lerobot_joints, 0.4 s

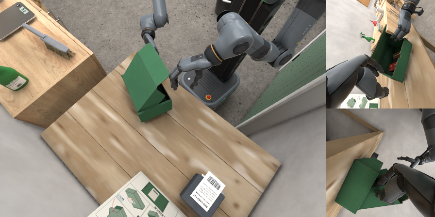R joints 25 59 -67 107 65 23 -94, 577 -94 104, 96 24 -13, -23 97 12, 0, tips 17 33 123, 24 49 124, 6 49 123, -13 50 120. L joints 9 13 -19 127 13 -83 -29, 542 138 205, 38 22 -90, -62 78 -7, 43, tips 17 -16 123, 26 -77 125, 6 -76 124, -15 -77 121. Torso joints 710. Base. Camera 783 318 754, -20 -27 -94, -76 65 -2
{"right_j1.pos": 25.3, "right_j2.pos": 58.6, "right_j3.pos": -66.9, "right_j4.pos": 107.0, "right_j5.pos": 65.1, "right_j6.pos": 23.4, "right_j7.pos": -94.5, "right_grip.pos": 0, "right_thumb_x.pos": 16.8, "right_thumb_y.pos": 32.6, "right_thumb_z.pos": 122.8, "right_index_x.pos": 23.6, "right_index_y.pos": 48.6, "right_index_z.pos": 124.1, "right_middle_x.pos": 5.6, "right_middle_y.pos": 48.9, "right_middle_z.pos": 123.3, "right_ring_x.pos": -12.8, "right_ring_y.pos": 49.6, "right_ring_z.pos": 120.4, "left_j1.pos": 9.0, "left_j2.pos": 12.6, "left_j3.pos": -18.6, "left_j4.pos": 127.2, "left_j5.pos": 12.8, "left_j6.pos": -82.8, "left_j7.pos": -29.1, "left_grip.pos": 45, "left_thumb_x.pos": 17.1, "left_thumb_y.pos": -16.5, "left_thumb_z.pos": 123.4, "left_index_x.pos": 26.2, "left_index_y.pos": -76.7, "left_index_z.pos": 125.2, "left_middle_x.pos": 5.6, "left_middle_y.pos": -75.8, "left_middle_z.pos": 124.5, "left_ring_x.pos": -15.3, "left_ring_y.pos": -77.4, "left_ring_z.pos": 120.9, "t1.pos": 710.3, "forward.pos": 0.0, "left.pos": 0.0, "turn_left.pos": 0.0}

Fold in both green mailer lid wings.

{"right_j1.pos": 25.6, "right_j2.pos": 58.7, "right_j3.pos": -67.5, "right_j4.pos": 106.7, "right_j5.pos": 64.7, "right_j6.pos": 23.6, "right_j7.pos": -93.8, "right_grip.pos": 0, "right_thumb_x.pos": 20.1, "right_thumb_y.pos": 44.4, "right_thumb_z.pos": 119.9, "right_index_x.pos": 22.6, "right_index_y.pos": 35.9, "right_index_z.pos": 118.2, "right_middle_x.pos": 5.6, "right_middle_y.pos": 46.7, "right_middle_z.pos": 122.6, "right_ring_x.pos": -12.9, "right_ring_y.pos": 48.2, "right_ring_z.pos": 119.7, "left_j1.pos": 25.6, "left_j2.pos": 12.5, "left_j3.pos": -28.1, "left_j4.pos": 116.6, "left_j5.pos": 7.5, "left_j6.pos": -96.6, "left_j7.pos": 9.1, "left_grip.pos": 47, "left_thumb_x.pos": 17.2, "left_thumb_y.pos": -16.6, "left_thumb_z.pos": 124.0, "left_index_x.pos": 25.8, "left_index_y.pos": -76.9, "left_index_z.pos": 125.2, "left_middle_x.pos": 5.6, "left_middle_y.pos": -78.0, "left_middle_z.pos": 124.5, "left_ring_x.pos": -15.6, "left_ring_y.pos": -77.6, "left_ring_z.pos": 120.8, "t1.pos": 710.2, "forward.pos": 0.0, "left.pos": 0.0, "turn_left.pos": 0.0}
